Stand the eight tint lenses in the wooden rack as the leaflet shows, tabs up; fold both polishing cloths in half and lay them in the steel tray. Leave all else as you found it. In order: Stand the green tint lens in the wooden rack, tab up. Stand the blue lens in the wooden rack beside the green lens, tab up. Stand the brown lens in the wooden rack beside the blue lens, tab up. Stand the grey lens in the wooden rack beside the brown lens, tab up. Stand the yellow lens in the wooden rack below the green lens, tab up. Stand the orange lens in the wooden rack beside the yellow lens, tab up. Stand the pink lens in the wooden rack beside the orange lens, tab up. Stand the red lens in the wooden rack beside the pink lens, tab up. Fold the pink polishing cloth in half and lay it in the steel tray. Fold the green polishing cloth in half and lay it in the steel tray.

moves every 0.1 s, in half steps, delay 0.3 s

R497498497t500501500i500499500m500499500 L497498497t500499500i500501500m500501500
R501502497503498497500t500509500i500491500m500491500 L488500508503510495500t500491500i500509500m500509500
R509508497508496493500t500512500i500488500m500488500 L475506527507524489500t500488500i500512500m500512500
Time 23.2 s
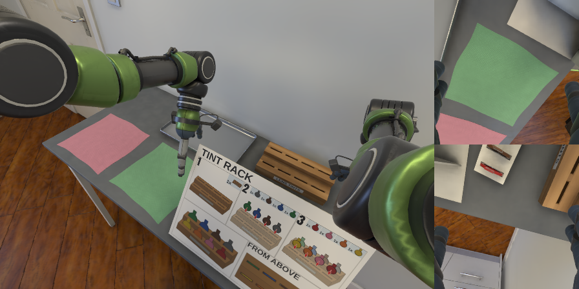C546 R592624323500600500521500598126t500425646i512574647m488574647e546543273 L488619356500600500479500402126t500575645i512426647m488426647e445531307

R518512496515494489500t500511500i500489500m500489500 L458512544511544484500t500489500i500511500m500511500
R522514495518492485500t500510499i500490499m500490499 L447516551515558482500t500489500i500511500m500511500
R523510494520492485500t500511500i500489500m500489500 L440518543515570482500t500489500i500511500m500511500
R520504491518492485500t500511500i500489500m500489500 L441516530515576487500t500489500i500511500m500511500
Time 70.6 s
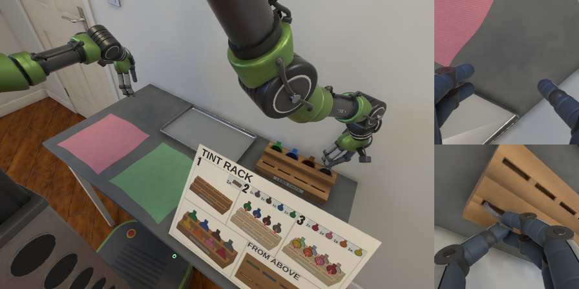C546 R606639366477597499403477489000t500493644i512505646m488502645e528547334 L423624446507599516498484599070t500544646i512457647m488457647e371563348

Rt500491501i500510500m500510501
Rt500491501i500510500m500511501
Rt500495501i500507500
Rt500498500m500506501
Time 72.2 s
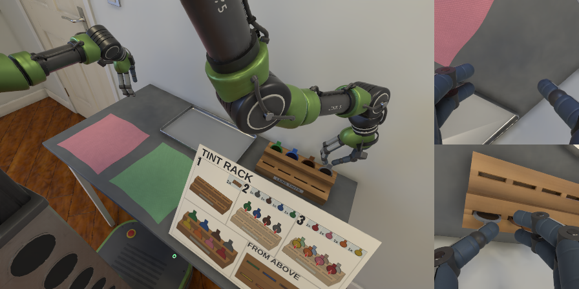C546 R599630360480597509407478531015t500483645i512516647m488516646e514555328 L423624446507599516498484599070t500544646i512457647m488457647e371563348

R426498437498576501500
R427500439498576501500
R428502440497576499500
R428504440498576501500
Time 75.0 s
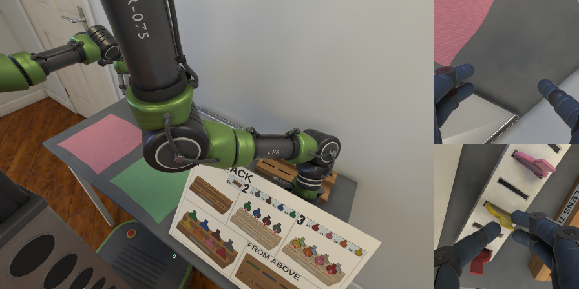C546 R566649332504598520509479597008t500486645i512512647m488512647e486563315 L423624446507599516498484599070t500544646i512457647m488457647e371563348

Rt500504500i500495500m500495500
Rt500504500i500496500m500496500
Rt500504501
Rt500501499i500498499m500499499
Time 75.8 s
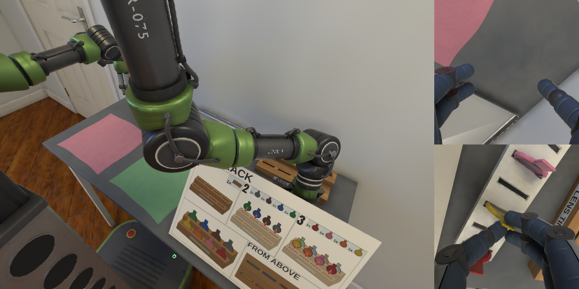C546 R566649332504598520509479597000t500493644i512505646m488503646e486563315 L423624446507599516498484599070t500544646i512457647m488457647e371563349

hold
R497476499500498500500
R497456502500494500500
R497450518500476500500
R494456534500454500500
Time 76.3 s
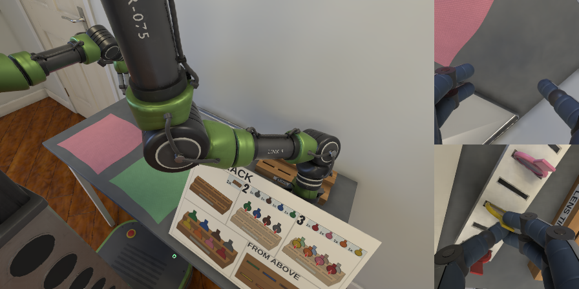C546 R566649332504598520509479597000t500494644i512505646m488501645e486563315 L423624446507599516498484599070t500544646i512457647m488457647e371563349

R492468549500438500500
R491474556500430500500
R490478559500428500500
R493482562500426500500
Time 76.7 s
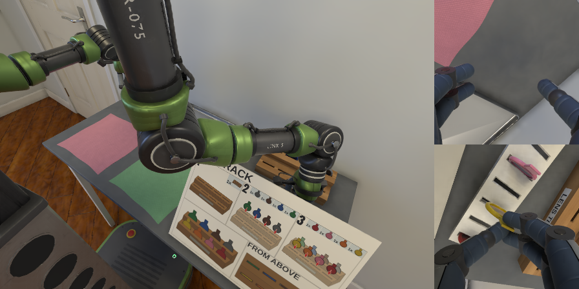C546 R565641335501598521494479598000t500494644i512505646m488501645e484563315 L423624446507599516498484599070t500544646i512457647m488457647e371563349

R490484566500426500500
R489488569501426502500
R490490571501426502500
R491494568500426500500
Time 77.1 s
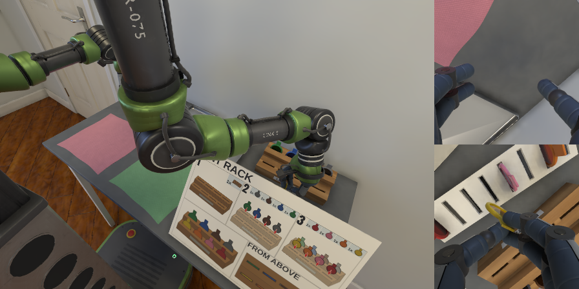C546 R564638345492598519457480588000t500494644i512505646m488501645e483563315 L423624446507599516498484599070t500544646i512457647m488457647e371563349

R490496566500428500500
R489498564502428499500
R489500564503428501500
R490502566503426501500
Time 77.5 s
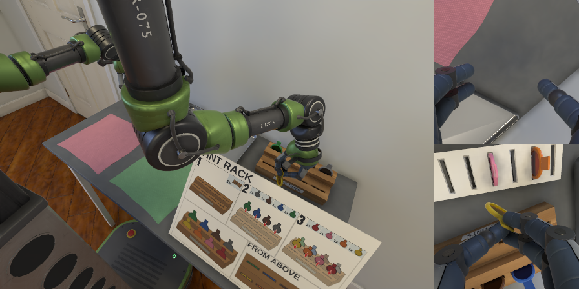C546 R562637356484598513425479563000t500494644i512505646m488501645e485563317 L423624446507599516498484599070t500544646i512457647m488457647e371563348

R490506571500426500500
R490508573500428500500
R489510569502438499500
R491508556502452499500
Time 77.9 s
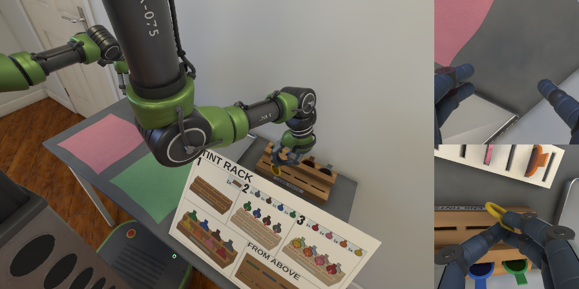C546 R561637367480598507406479528000t500494644i512505646m488501645e487563319 L423624446507599516498484599070t500544646i512457647m488457647e371563348

R493504536502470499500
hold
hold
hold
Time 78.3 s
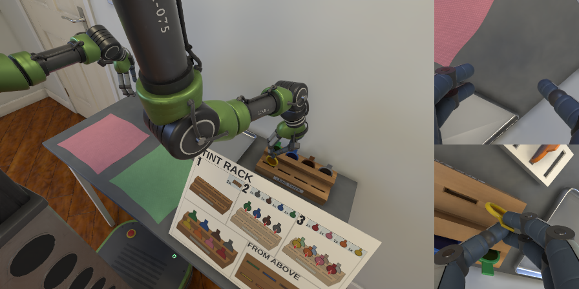C546 R559639377479598499402479495000t500494644i512505646m488501645e489562323 L423624446507599516498484599070t500544646i512457647m488457647e371563348

Ri500492497
hold
R496502498501498502500
R495508496504496502500
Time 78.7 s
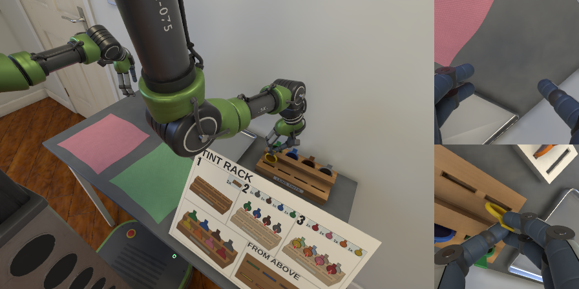C546 R559639379479598499403479491000t500494644i512505646m488501645e490562323 L423624446507599516498484599070t500544646i512457647m488457647e371563348

R496516493
R497522495
R498524497
R499526498
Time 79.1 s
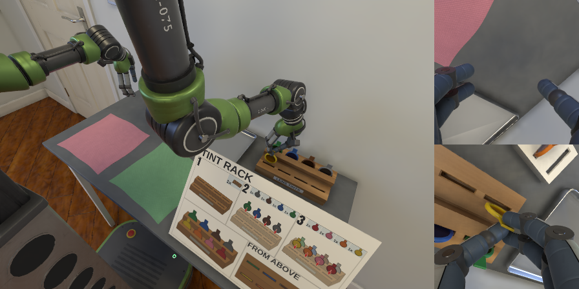C546 R559640379478598500403478490000t500493644i512504646m488501645e489562323 L423624446507599516498484599070t500544646i512457647m488457647e371563348

R499524498
R499520498
hold
hold
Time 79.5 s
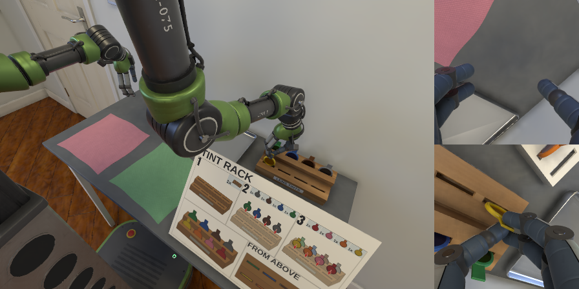C546 R559644378478598500403478489000t500493644i512504646m488501645e490562323 L423624446507599516498484599070t500544646i512457647m488457647e371563348

hold
hold
hold
Rt500505498i500494497m500497498
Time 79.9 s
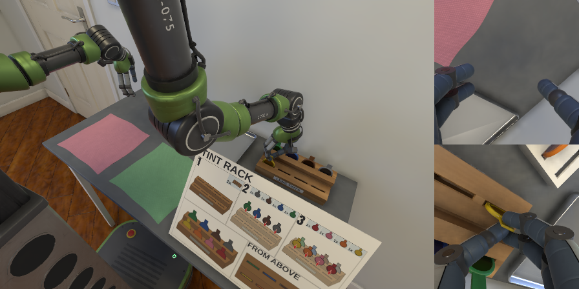C546 R559646378478598500403478489000t500494644i512504646m488501645e491562323 L423624446507599516498484599070t500544646i512457647m488457647e371563348

Rt500502499i500498499m500499499
Rt500499500i500501500m500501500
Rt500498500i500502500m500502500
Rt500496500i500503500m500503500
Rt500495500i500504500m500504500
Rt500490501i500511500m500511501
Ri500509500m500511501
Rt500495501m500509501
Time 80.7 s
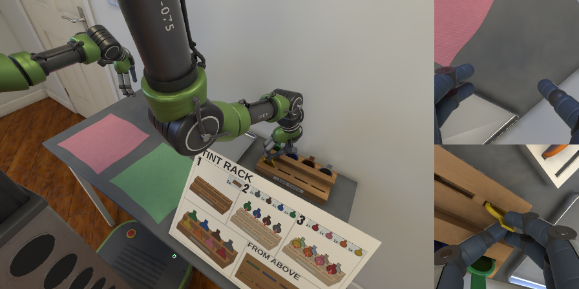C546 R559646378478598500403478489000t500490644i512507646m488504645e490562323 L423624446507599516498484599070t500544646i512457647m488457647e371563348

Rm500505501
R499496498
R499478498500502500500
R496458498500508500500
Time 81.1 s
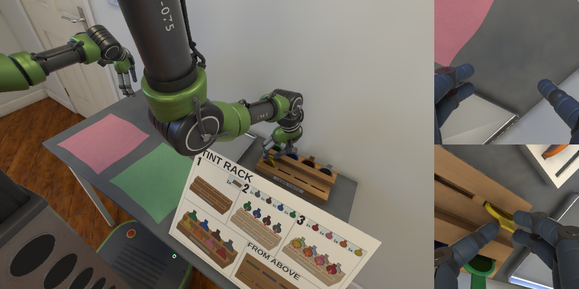C546 R559646378478598500403478489016t500482645i512516646m488515646e490562323 L423624446507599516498484599070t500544646i512457647m488457647e371563348

R494448494500528500500m500501500
R490450487500548500500
R486462480500564500500
R479472473500570500500
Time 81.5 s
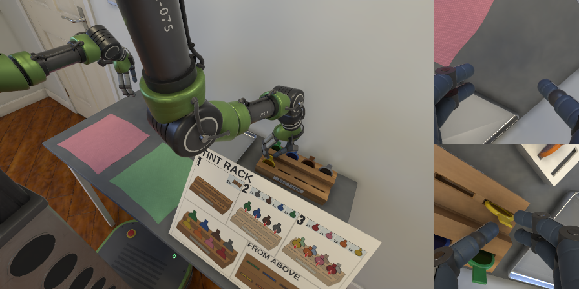C546 R559641378478598501403478494016t500482645i512516646m488516646e489562322 L423624446507599516498484599070t500544646i512457647m488457647e371563348

R474484467500572500500
R471490462498574501500
R470494460498574501500
R469496458498574501500
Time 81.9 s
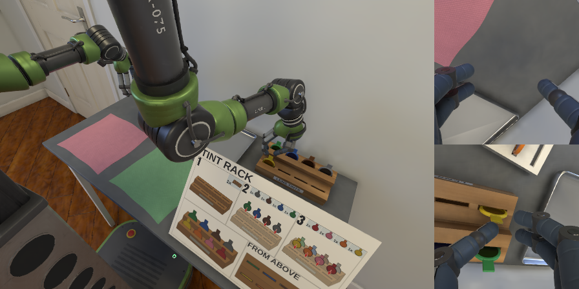C546 R556636375480598509407478529016t500482645i512516646m488516646e486563320 L423624446507599516498484599070t500544646i512457647m488457647e371563348

R467498459498574501500
R467498459498574501500
R468498461498574501500
R467500459498574501500
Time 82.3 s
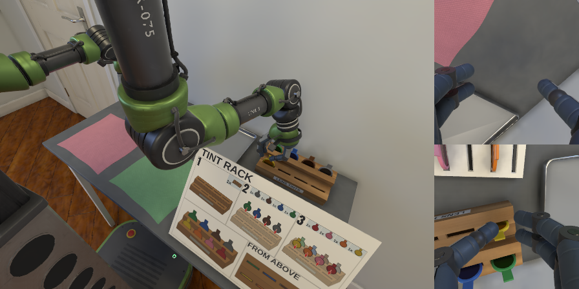C546 R551636368485598516427478564016t500482645i512516646m488516646e481563316 L423624446507599516498484599070t500544646i512457647m488457647e371563348

R470502460498574501500
R470506460498574501500
R472512463498574501500
R474522467497572499500
